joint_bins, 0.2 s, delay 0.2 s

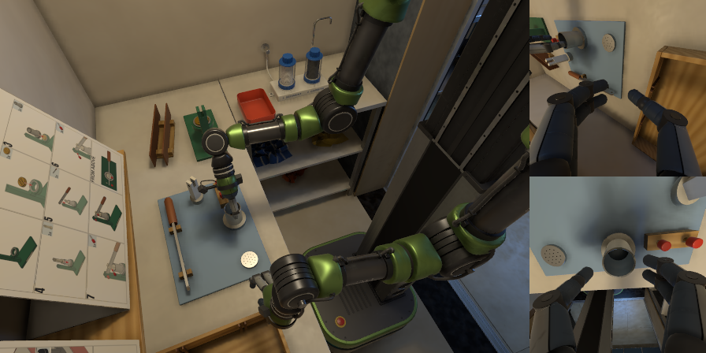R joints 7 5 85 39 -95 84, 489 -201 120, -1 -1 -100, 2 -100 1, 69, tips 0 -44 146, 12 43 146, -12 43 147. L joints -5 -2 105 -7 -92 -82, 498 121 198, 20 -56 -80, 6 83 -56, 28, tips 0 23 145, 12 -22 147, -12 -22 147. Torso joints 811. Base. Camera 553 363 993, -18 -58 -80, -94 33 -2

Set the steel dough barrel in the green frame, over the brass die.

127 128 117 126 139 121 141 128 128 128 128 128 128 128 128 128 128 128 128 128 128 128 58 128 128 128 128 128 128 128 128 128 128 128 128 128
